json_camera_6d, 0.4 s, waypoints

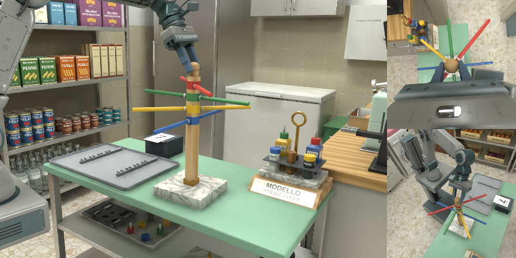R -1 -178 998, 40 92 -3, -56 22 -80, 33. Base. Camera 482, 2 -97 -26
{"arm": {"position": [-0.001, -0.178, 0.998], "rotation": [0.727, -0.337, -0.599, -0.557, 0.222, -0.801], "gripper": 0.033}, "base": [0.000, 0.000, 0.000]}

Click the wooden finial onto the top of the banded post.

{"arm": {"position": [-0.002, -0.183, 0.997], "rotation": [0.731, -0.329, -0.597, -0.557, 0.217, -0.801], "gripper": 0.024}, "base": [0.000, 0.000, 0.001]}
